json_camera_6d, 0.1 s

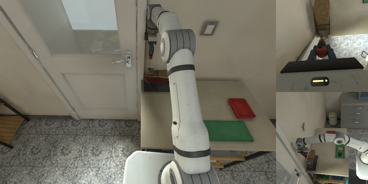R 83 -272 844, 0 62 78, -1 78 -62, 33. Base. Head 5 50. Camera 820, 0 -64 -77
{"arm": {"position": [0.083, -0.272, 0.844], "rotation": [1.000, 0.009, -0.004, -0.010, 0.784, -0.621], "gripper": 0.033}, "base": [0.000, 0.000, 0.000], "head": [0.081, 0.880]}

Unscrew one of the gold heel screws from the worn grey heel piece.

{"arm": {"position": [0.084, -0.270, 0.846], "rotation": [0.866, -0.393, 0.307, 0.499, 0.678, -0.539], "gripper": 0.024}, "base": [0.000, 0.000, 0.000], "head": [0.082, 0.877]}
